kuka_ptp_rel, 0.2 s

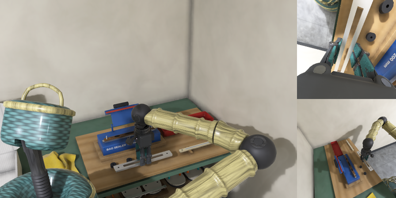R joints 114 47 82 126 108 88 -53, 562 -117 896, 0 1 -100, 76 64 0, 35. Torso joints 436. Camera -472 -502 1777, 84 28 -47, 30 -95 -3

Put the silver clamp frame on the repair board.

PTP_REL {A1 -1.53, A2 0.12, A3 -1.15, A4 0.92, A5 -2.40, A6 -1.32, A7 0.60}
GRIP(0.0)
